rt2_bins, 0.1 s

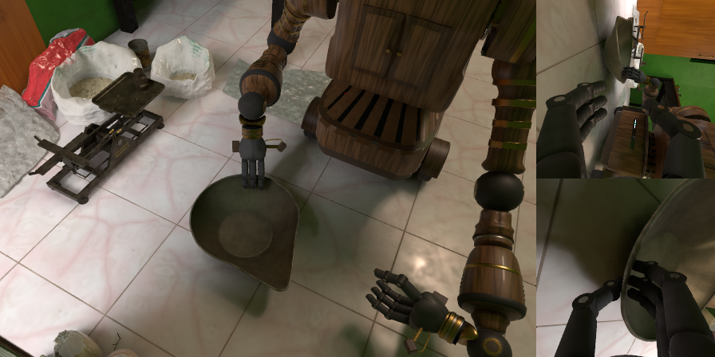R 355 -255 69, 37 22 -90, 78 46 43, 0, tips 0 -6 143, 23 17 147, 0 9 146, -23 8 145. L 534 167 155, -24 -95 -18, -4 -18 98, 55, tips 0 37 145, 23 -35 146, 0 -35 146, -23 -35 146. Camera 986 84 967, -58 -26 -77, -46 89 4

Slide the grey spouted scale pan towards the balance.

0 129 134 128 127 127 141 255 128 128 128 128 128 128 128 128 128 128 128 128 128 128 128 128 128 128 146 128 128 128 128 128 128 128 128 128 128 128 128
